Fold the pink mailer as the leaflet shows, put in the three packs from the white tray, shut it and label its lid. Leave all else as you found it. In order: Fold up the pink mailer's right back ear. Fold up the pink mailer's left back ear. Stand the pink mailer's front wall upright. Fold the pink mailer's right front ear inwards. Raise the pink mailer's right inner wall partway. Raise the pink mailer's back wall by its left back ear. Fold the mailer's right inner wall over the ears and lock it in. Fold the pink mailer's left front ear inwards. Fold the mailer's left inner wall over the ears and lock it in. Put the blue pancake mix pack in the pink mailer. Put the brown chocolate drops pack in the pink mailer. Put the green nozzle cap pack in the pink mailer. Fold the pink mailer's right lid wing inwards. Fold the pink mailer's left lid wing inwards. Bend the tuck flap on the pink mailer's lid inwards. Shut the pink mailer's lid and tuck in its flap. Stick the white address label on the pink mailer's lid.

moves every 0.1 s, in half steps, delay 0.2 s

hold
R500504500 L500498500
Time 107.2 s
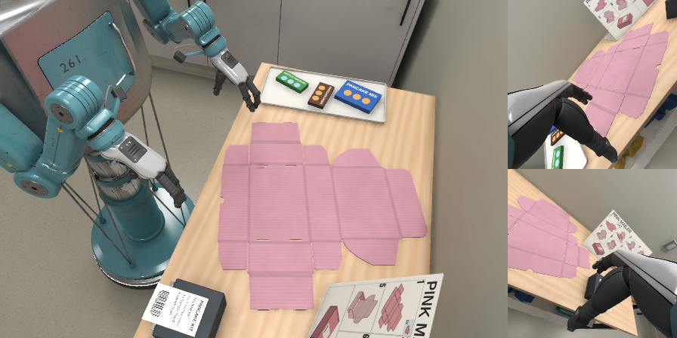C555 R452659351500600500587500450096t515488623i521606624m504606625e387667366 L487679435500600500414500550096t515512623i521394624m504394625e432665502

R500510500e500508500 Le506508496
R500514500e502514498 L500500500e508514496
R500510500e504512498 L500502500e506514496
hold
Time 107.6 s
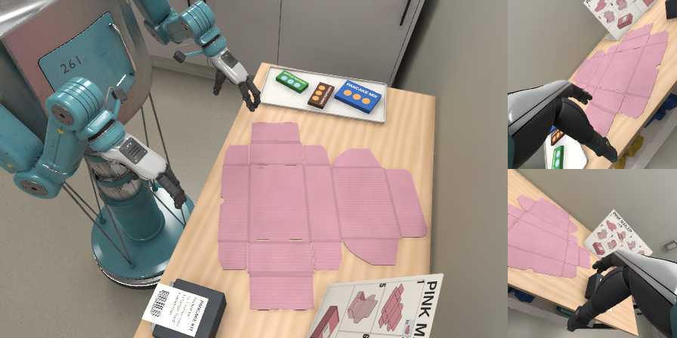C555 R452661351500600500587500450096t515488623i521606624m504606625e386668366 L487679435500600500414500550096t515512623i521394624m504394625e433667501

hold
hold
hold
hold
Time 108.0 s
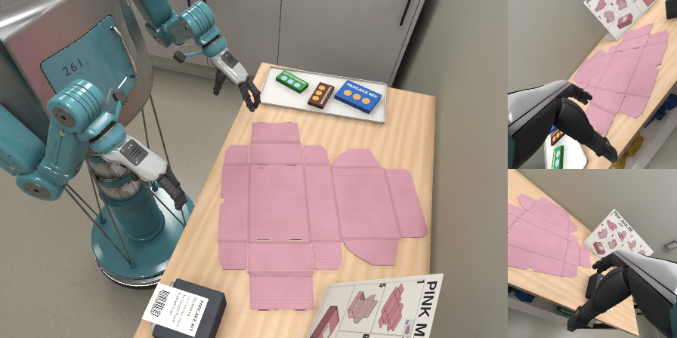C555 R452661351500600500587500450096t515488623i521606624m504606625e387669365 L487679435500600500414500550096t515512623i521394624m504394625e434667501

R500508500e502508504 L500510500e500508498
R500524500e502524508 L502524498e496526492
R500540500e504540508 L502544498502500502500e494540490
R502550498e500546510 L502558500e494546496
R502556500e496548510 L502566500502500504500e496544500
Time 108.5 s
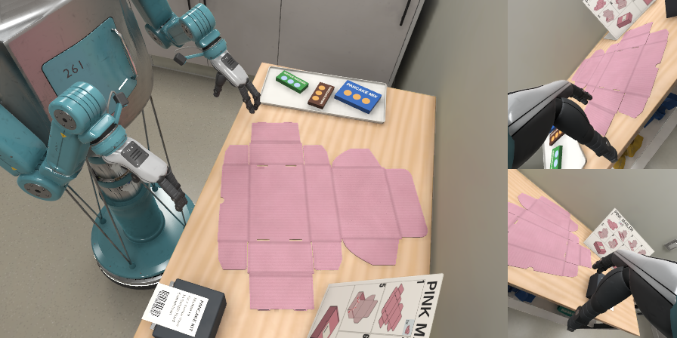C555 R452664351500600500587500450096t515488623i521606624m504606625e387674367 L487683435500600500414500550096t515512623i521394624m504394625e433672500

R500550500e498546508 L502560500502500504500e500542500
R500544500e504544506 L502552498e502542498
R500542500e508544508 L502550498502500502500e502542498
R500542500e508544510 L500552500502500504500e502542498
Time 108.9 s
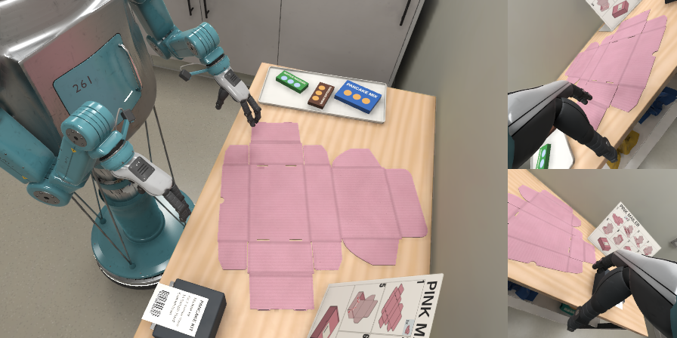C555 R452674351500600500587500450096t515488623i521606624m504606625e386681368 L488695435497600502414497550096t515512623i521394624m504394625e432679500

R498534500e514542510 L500544500e506542498
R498520502e520534507 L500528500e508536496
hold
hold
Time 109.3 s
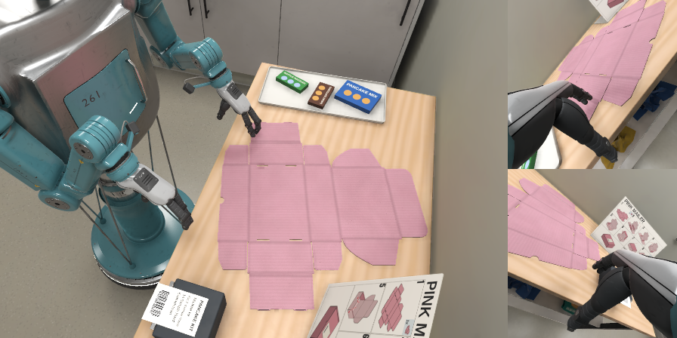C555 R452683351500600500587500450096t515488623i521606624m504606625e389693371 L488706435495600503414495550096t515512623i521394624m504394625e433690499

R500500500
hold
hold
hold
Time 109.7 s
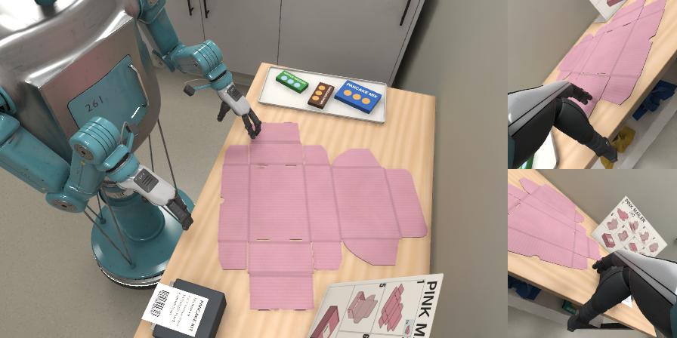C555 R452683351500600500587500450096t515488623i521606624m504606625e389693371 L488706435495600503414495550096t515512623i521394624m504394625e434690499

B502496507
B506488519
B512479534
B517471547
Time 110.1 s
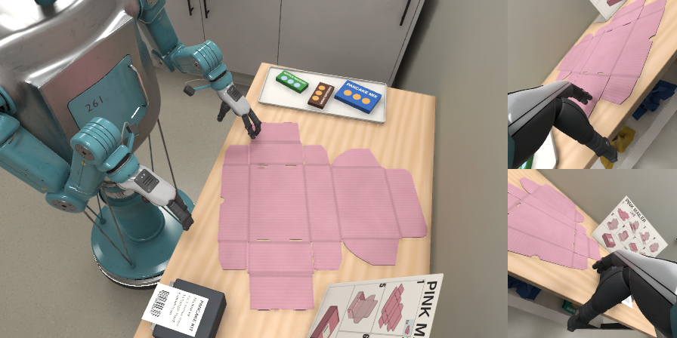C555 R453683351500600500587500451096t515488623i521606624m504606625e391693368 L488706435495600502413495549096t515512623i521394624m504394625e431690498

B520464557
B523460564
B525457570
B526457572
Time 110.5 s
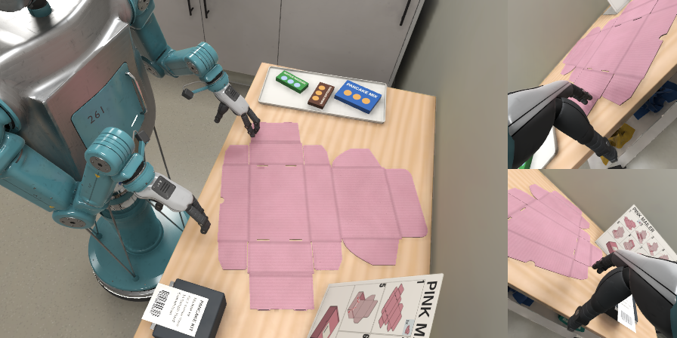C555 R464683346500600500594500465096t515488623i521606624m504606625e401693353 L486707435495600502406495535096t515512623i521394624m504394625e420690487

B525458570
B523461564
B520465557
B517471547
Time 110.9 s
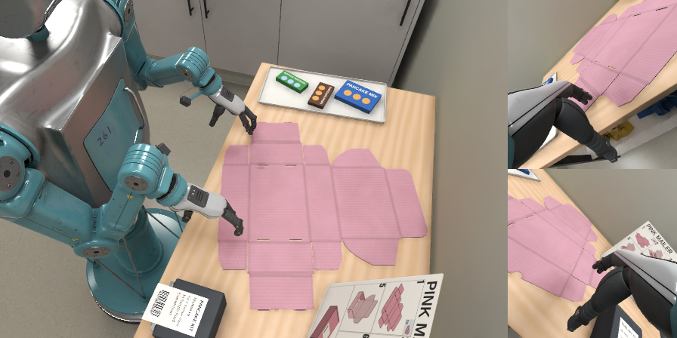C555 R482683343500600500599500486096t515488623i521606624m504606625e418693336 L483707434495600500401495514096t515512623i521394624m504394625e407690472

B512479534
L500502502500500502500 B507488520
hold
hold
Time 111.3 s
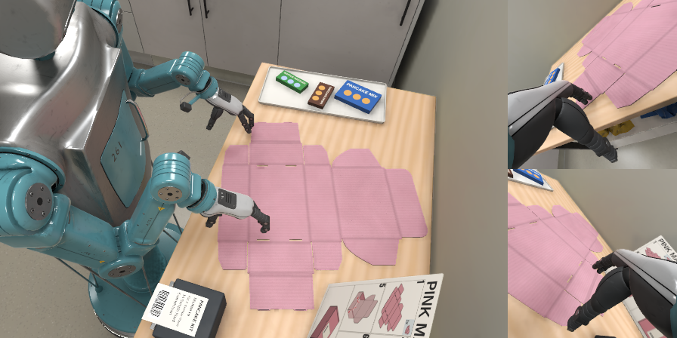C555 R493684343500600500600500500096t515488623i521606624m504606625e429693329 L482707433494600500400494501096t515512623i521394624m504394625e403690462

hold
hold
hold
hold
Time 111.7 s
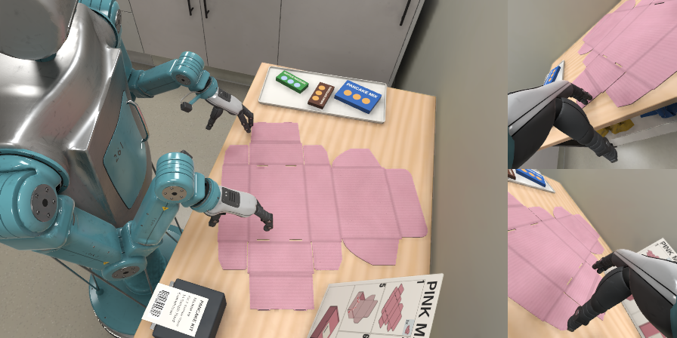C555 R493683343500600500600500500096t515488623i521606624m504606625e429693329 L482707434494600500400494500096t515512623i521394624m504394625e403690463

Li499500500m500510500
Li497500500m500534493
Li495500500m501555471
Li495500500m502549457
Lm502527461
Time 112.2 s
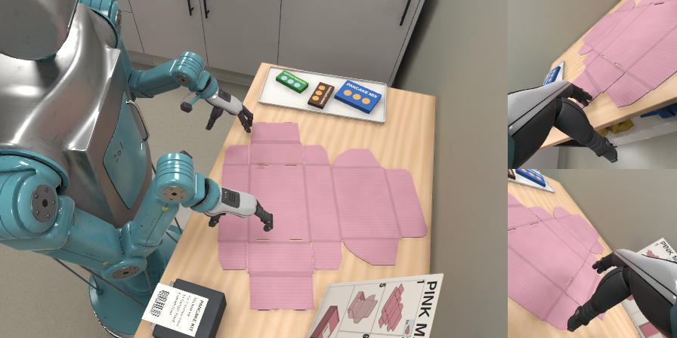C555 R493683343500600500600500500096t515488623i521606624m504606625e429693329 L482707434494600500400494500091t515512623i519394624m504417622e403690462

hold
Lm500502492
Lm500501495
Lm500500496
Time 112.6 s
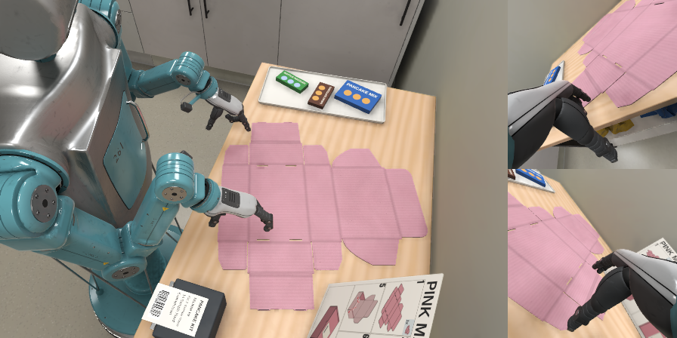C555 R493683343500600500600500500096t515488623i521606624m504606625e429693329 L482707434494600500400494500072t515512623i515395624m506456579e403690462

Rm500497500
Ri498500500m500480498
Ri496500500m500453483
Ri495500500m502444459
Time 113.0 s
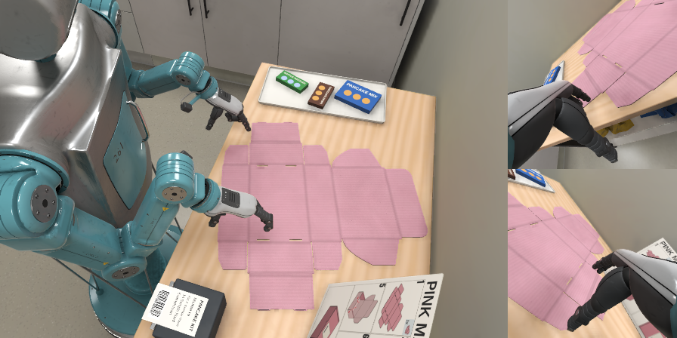C555 R493683343500600500600500500096t515488623i521606624m504606625e429693329 L482707434494600500400494500072t515512623i515395624m506456574e403690462

Rm502460454
Ri498500500m502484467
hold
hold
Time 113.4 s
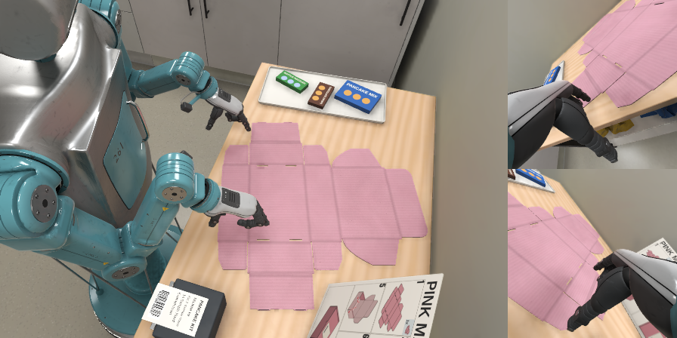C555 R493683343500600500600500500072t515488623i516604624m506545583e429693329 L482707434494600500400494500072t515512623i515395624m506456574e403690462

hold
Rm500500499
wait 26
R502500500
R506502498498496496500
R514506496494488492500e497504470
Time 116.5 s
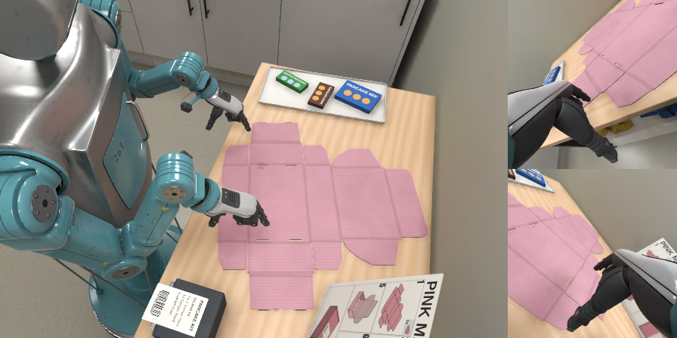C555 R493683343500600500600500500072t515488623i516605624m506543574e429693329 L482707434494600500400494500072t515512623i515395624m506456574e403690462

R522512495492482488500e496506446
R528516497491476484500e494506430
R528520499491470482500e491504418
R526524501493466482500e487498403
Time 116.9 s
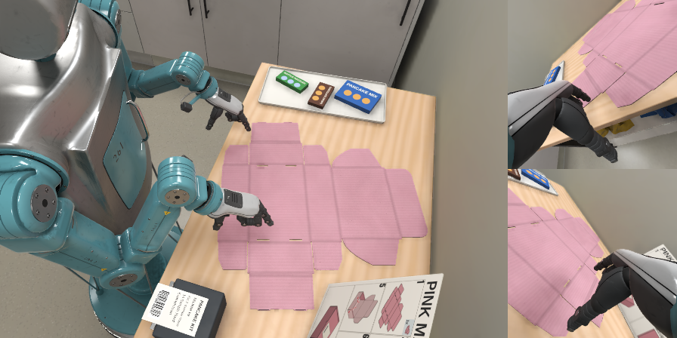C555 R497685342507600496599493510072t515488623i516605624m506543574e428694319 L482707434494600500400494500072t515512623i515395624m506456574e403690462

R520530503497462482500e486490393
R512534502500460486500e484482387
R502536500504462490500e484472387
R492536498506464496500e484460391
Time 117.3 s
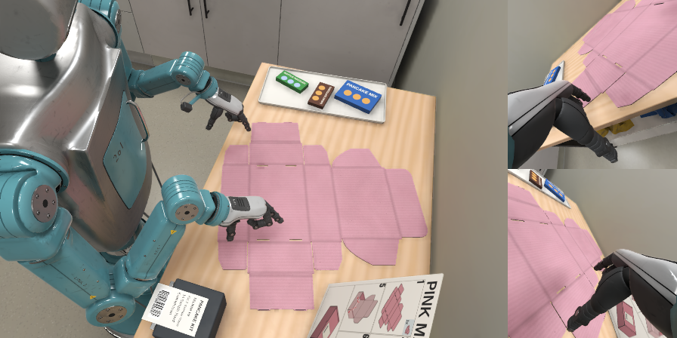C555 R502691343521598495592482535072t515488623i516606624m506543574e426692298 L482707434494600500400494500072t515512623i515395624m506456574e403691462

R486534494508468500500e484454397
R482530489512474502500e485450407
R480526487512480504500e487450419
R482518487512486504500e490454436
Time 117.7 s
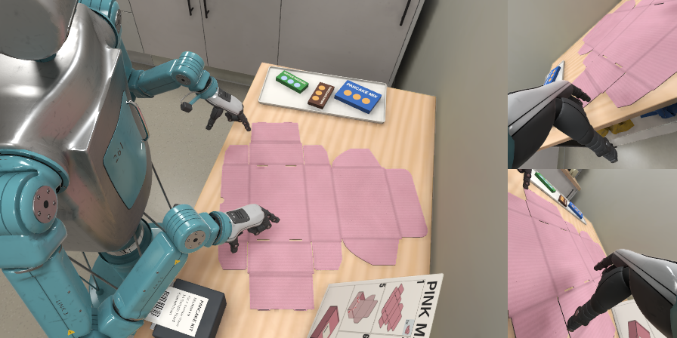C555 R501698342524597505580478556072t515488623i516606624m506543574e422683276 L482707434494600500400494500072t515512623i515395624m506456574e403690462

R486512488510490504500e494462452
R490508488508494504500e495472466
R494504492e499482482
Re500494494
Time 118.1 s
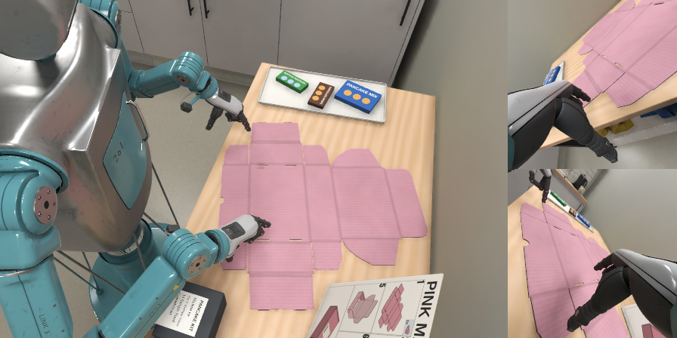C555 R497701340520597514575476561072t515488623i516606624m506543574e421675266 L482707434494600500400494500072t515512623i515395624m506456574e403691462

hold
hold
hold
R502500500500498502500 L502500498500502500500i500502501
R516502497498490502500t500506501i499494501 L518502489502516500500t500494502i500512502
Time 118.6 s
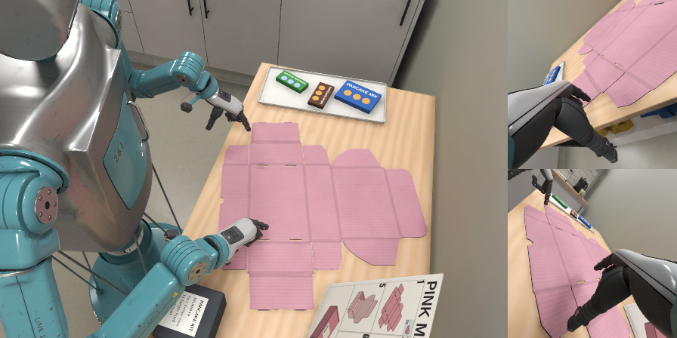C555 R496702339519597515575475561072t515488623i516606624m506543574e421674265 L482707434494600500400494500072t515512623i515395624m506456574e403691462

R534502493498484502500t500511501i499489501 L535504477502530502500t500489501i500517499
R544504492498480502500t500512501i500488501 L537502471502536502500t500489501i500514497
R544504492496480502500t500511499i500488495 L531496471502536502500t500489500i500510490
R542502491496480502500t500511493i500487487 L529496469502536502500t500491496i501510484
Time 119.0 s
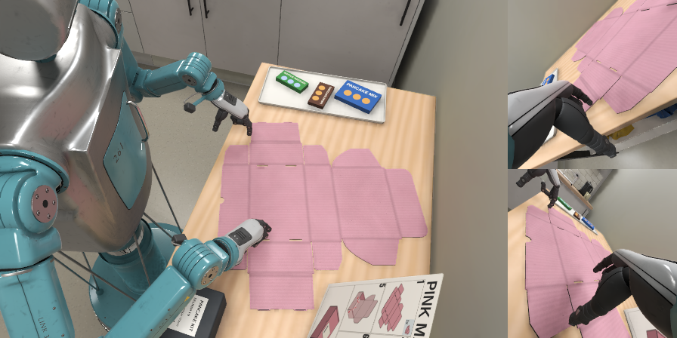C555 R502702338516597516569478569056t515498624i515595625m506543574e428671263 L488707430493600502402493518054t515502625i515411624m506456574e411691464

R542502491498480502500t500512486i501487483 L533498471502538502500t500489489i501509486
R542502491498480502500t501511484i501493489 L537500471500538502500t500488483i500503492
R542502491498480502500t500504491i501497494 L537500471500536502500t500492487i500501498
R542504491498480500500t500502497i500501500 L535500469502536502500t500496492
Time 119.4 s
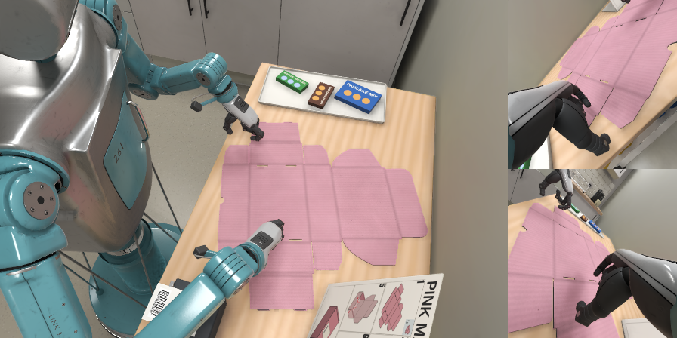C555 R511703336512598516558480579033t516513612i516578609m506543574e437668264 L494707424492600506411491544034t516488615i516422608m506456574e423689466

R542504491498482500500t499504499i500497499m500500499 L535500469502538502500t499500501i500502500
R542504493496482502500t500502498i500499500m500501500 L535498471502538502500t500496500i501507498m500500498
R542502491496480502500t500504499i500497499m500500499 L535498471502536502500t500499499i500501499m501500500
R542502491496480502500t500500498i500501499m500500501 L535500469502536502500t501495497i501503499m500500498
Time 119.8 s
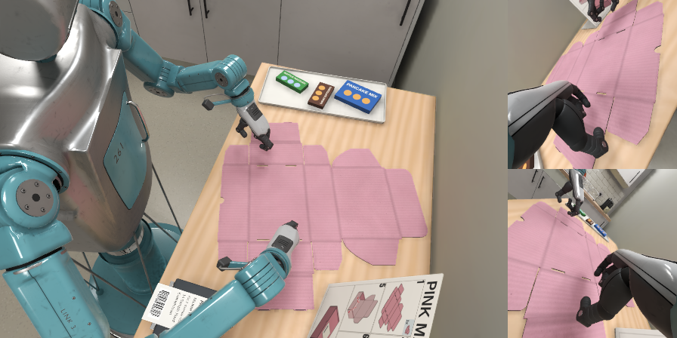C555 R520704335509598515546482587028t516517608i516576608m506544574e446667268 L502707418493599510426488566029t515484609i516425607m506456574e435687465

R540504491498480502500 L535500469500536502500t500501498i499496501m500500501
R542504493498480502500t500499499i500501500 L535500471500536502500t500501499
R542502491496480502500 L535500471502538502500t500502500
R542502491496480502500 L535500471502538502500
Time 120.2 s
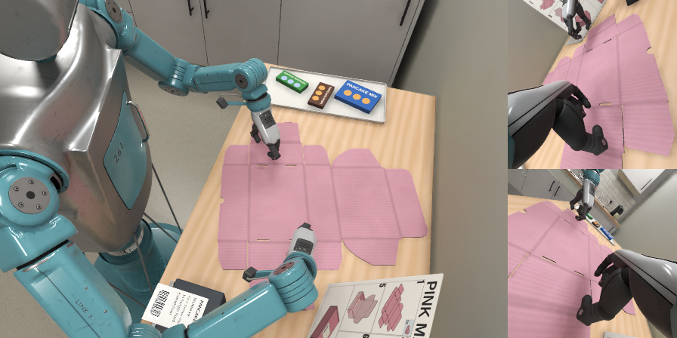C555 R529705333505599515533484593028t516517607i516577607m506544575e456665274 L509707411494599513446486583027t516482607i516424607m506456574e447683462

R542504491496480500500 L535500471502536502500
R542504493496482500500 L533500471502536502500
R540504493496482502500 L533498471502536502500
R524516497 L535498469502536500500
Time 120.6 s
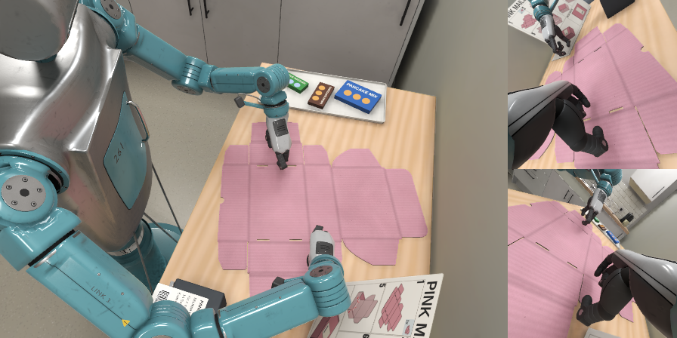C555 R537705331503599513519487597028t516517607i516577607m506544575e467661283 L517707405496599516471484594028t516483607i516423607m506456574e458677457

R508530500 L533504471500534500500
R500540500 L519524481500522500500
R500536500 L506542490
R500522502500500500500 L500544498
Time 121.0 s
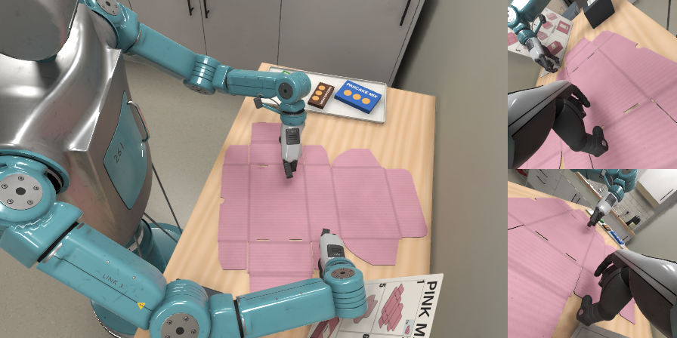C555 R541710331501599512514488598028t516517607i516577607m506544575e471659289 L523708400499599517494483598028t516483607i516423607m506456574e466672450

L500532500500500500500
L500524504
L500526506
L500526508
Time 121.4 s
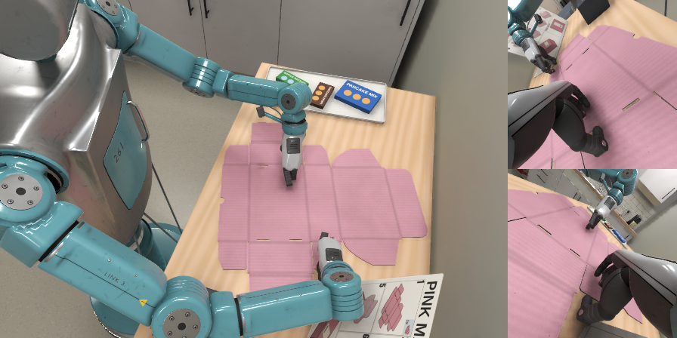C555 R540713331501599512514488598028t516517607i516577607m506544575e471660290 L523715399500599516494484598028t516483607i516424606m506456574e465673450

R502502500 Li499498504
L498522510i499497505
Li499496506
hold
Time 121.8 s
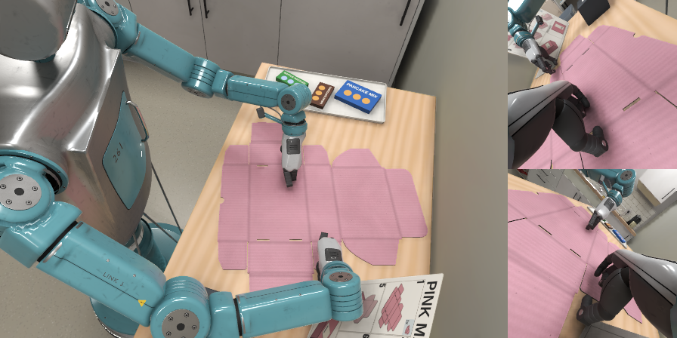C555 R540713331501599512514488598028t516517607i516577607m506544575e471660290 L524715399500599515495485599027t516483607i517425604m506456574e465674450

Li498495506
hold
R504502502 Li498494506
hold
Li498493506
R504500500
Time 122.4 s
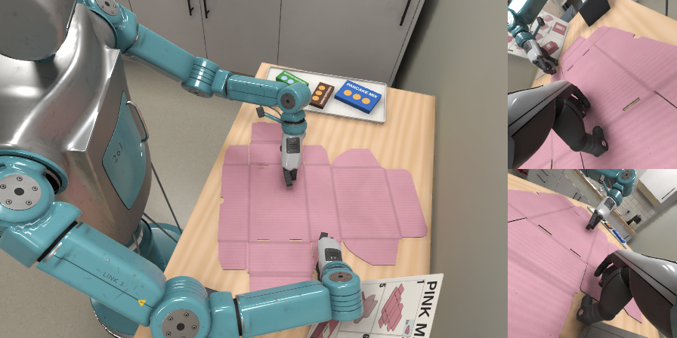C555 R540713331501599512514488598028t516517607i516577607m506544575e471660290 L523715399500599514495486599027t516483607i516425606m506456574e465674450

Li498492505
Li498492505
R504508502 Li498491505
R504518506500498500500
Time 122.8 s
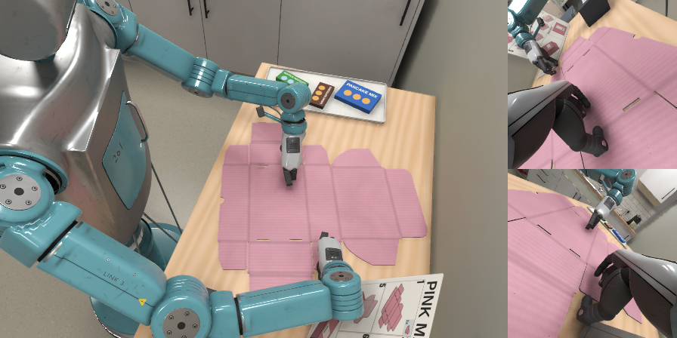C555 R541713331501599512514488598028t516517607i516577607m506544575e471660290 L523715399500599514495486599027t516483607i516425607m506456574e465674450

R504520510 Li498491505
R504512514 Li498490505
R502508514
R501508516
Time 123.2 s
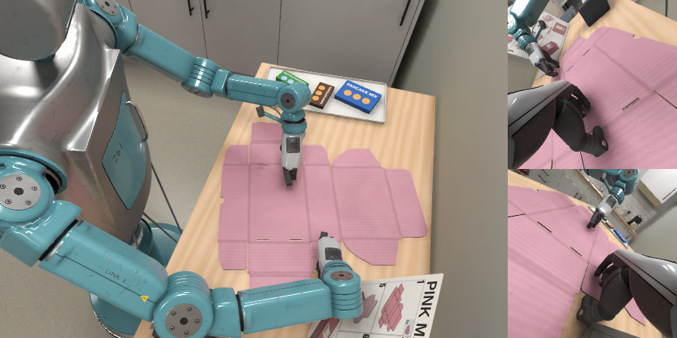C555 R541715333502599512514488598028t516517607i516577607m506544575e472660292 L523715399500599514495486599028t516483607i516424607m506456574e465674450

R502502512
R502492508 Li498490506
R502476512t501501500 Li498489506
R501456518
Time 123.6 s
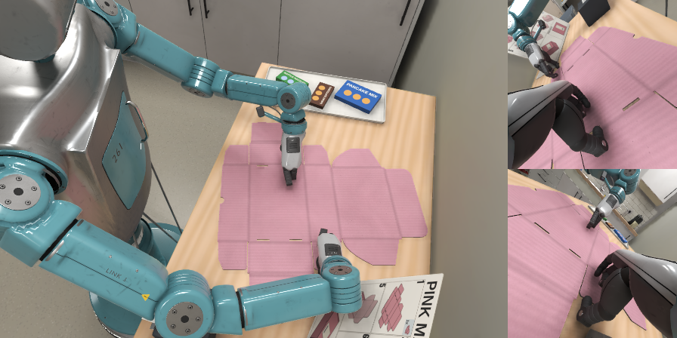C555 R541715335501599511514489598029t515516607i516577607m506544575e472660293 L523714399500599514495486599028t516483607i516424607m506456574e465674450

R501450526
R501450538500500500500 Li497488505
R502458548498500502500t502503498
R502468558494500502500t502504498 Li497487505
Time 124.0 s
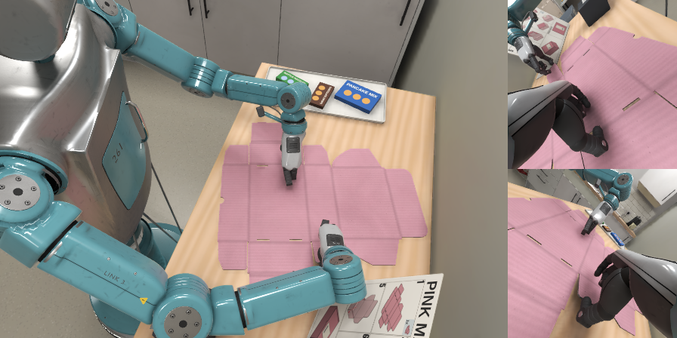C555 R541705338502599511514489598030t515515608i516577607m506544575e472658291 L523714399500599514495486599028t516483607i516424607m506456574e465674450

R502482564490500504500
R500498568488500504500
R500512564488500504500e517490539
R500526558492500504500e513494538
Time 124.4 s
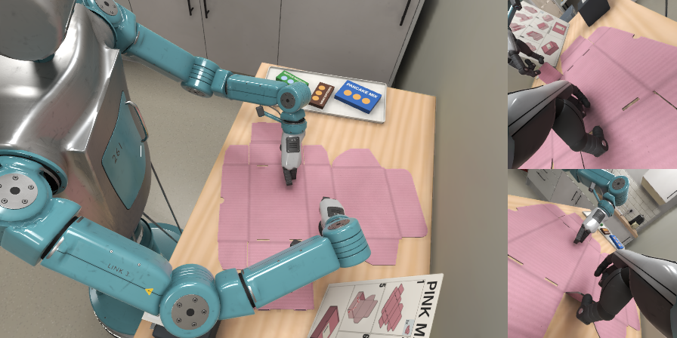C555 R541698350501600504514496599026t516520605i516577607m506544575e476656296 L523714399500599514495486599028t516483607i516423607m506456574e465674450

R500538552496500502500t501498501 Li497488506
R500550546t501496501
R503552538t500495501
R503544534t500497501
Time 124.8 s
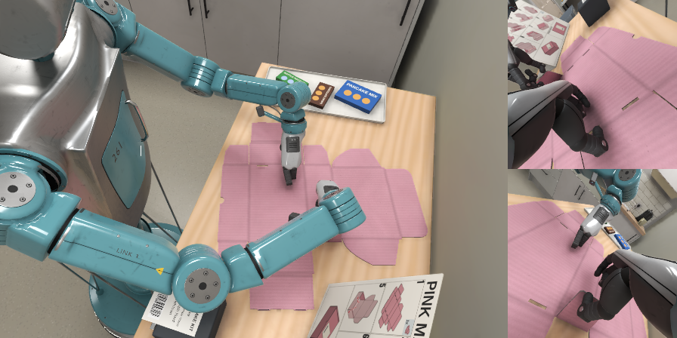C555 R541704361500600499514501599026t517519606i516577607m506544575e478655304 L523714399500599514495486599028t516483607i516423607m506456574e465673450

R501542528
R503542518t500498500
R504532510t499499500
Li497487505
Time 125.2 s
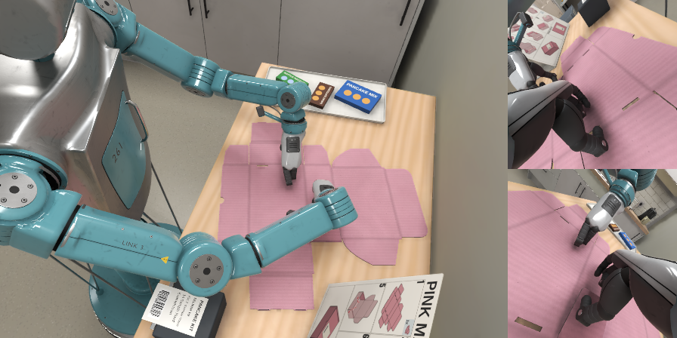C555 R541712367500600500514500599029t517516607i516577607m506544575e478657311 L523714399500599514495486599028t516483607i516424607m506456574e465673450

Rt499500500
Rt499501500
R504510500500500502500
Rt499501499 Li497487505
Rt498501499
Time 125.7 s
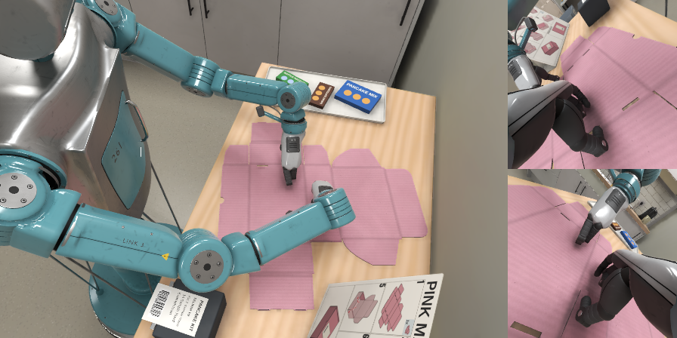C555 R541713367500600500514500599030t517515607i516577607m506544575e478657312 L523714399500599514495486599028t516483607i516423607m506456574e465673450

R502508502t498502499
hold
Li497486505
R502494496
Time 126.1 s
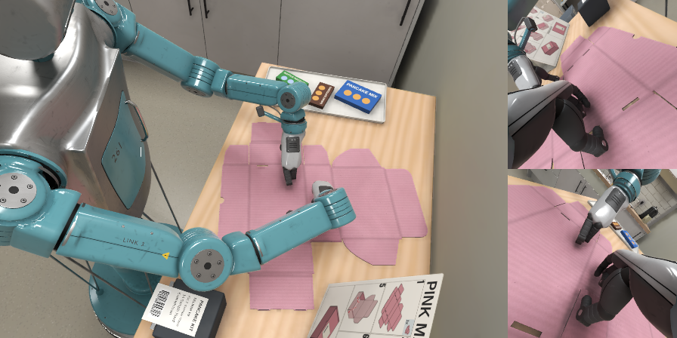C555 R541713367500600499514501599028t516517607i516577607m506544575e478657312 L523714399500599514495486599028t516483607i516423607m506456574e465673450

R500470486
R495450470498500500500
R482450455494500502500
R462464453492500502500t500499500 L502514508
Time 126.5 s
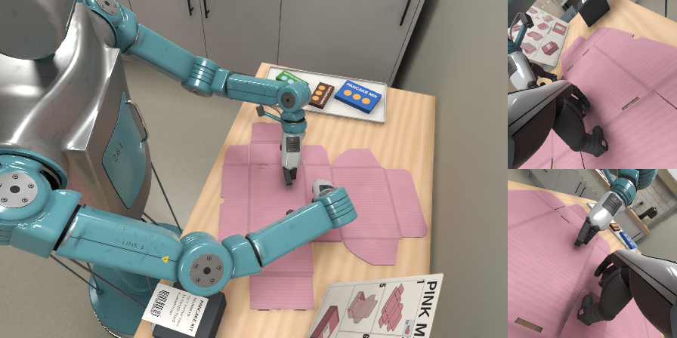C555 R540707364500600499514501599027t515518606i516577607m506544575e478657307 L523714399500599514495486599028t516483607i516423607m506456574e465673450

R439480460490500504500t501499500 L506488512506498502500
R435504480488498504500 L521476529496496500500
R446528506486494504500 L544482554482496499500i499494502
R457542528488490502500 L561492576474496499500i501509497
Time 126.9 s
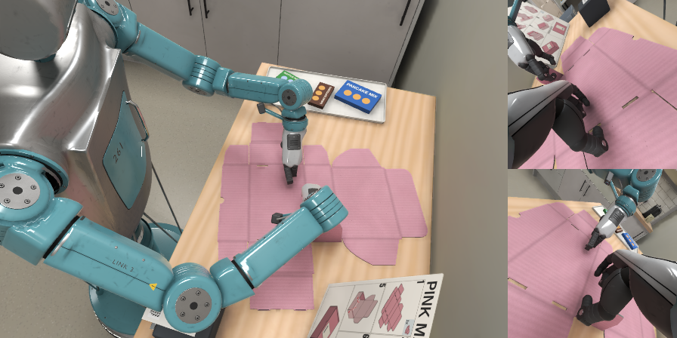C555 R529703356499600491514509599028t516517606i516577607m506544575e473660294 L525712402499599513494487599034t516483607i514411612m506456574e466672452

R461548535488490502500 L569498584470498497500i502512496
R471544525492492502500 L560506570474498497500i502510496
R486536511496496502500 L542516544480498497500i501505498
R496530502 L523520521488498498500
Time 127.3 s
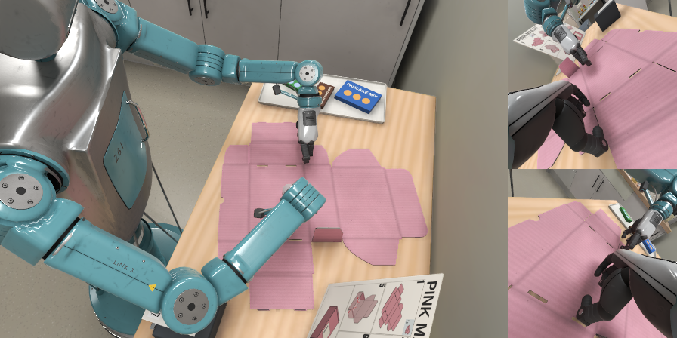C555 R521712361499599483507517598028t516517606i516577607m506544575e471663297 L538711417500600493492507599029t516483607i516421609m506456574e470665456

R498528496 L510512508
R498526492
hold
Ri499503503 L502504500
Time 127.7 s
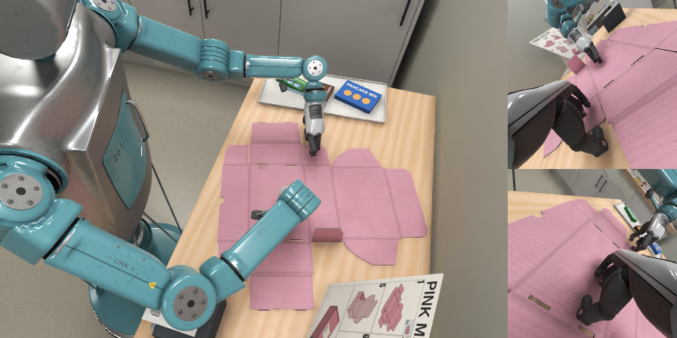C555 R520715362499599484507516599027t516517606i517575605m506544575e470664298 L541713420502599487491513599028t516483607i516423608m506456574e472663455

Ri499503504
Ri499504505
hold
Ri499504505
Ri499505505
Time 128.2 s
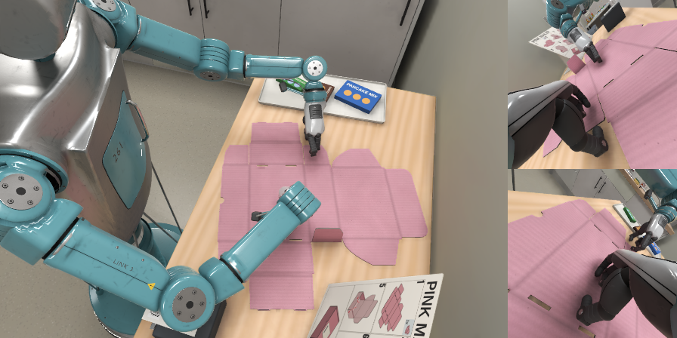C555 R520715362499599485507515599027t516517606i517575606m506544575e470665297 L541713420502599488491512599028t516483607i516423608m506456574e472663455

L502504500
Ri499506505
hold
Ri498506505
hold
Ri498507505
Ri498507505 L502510496
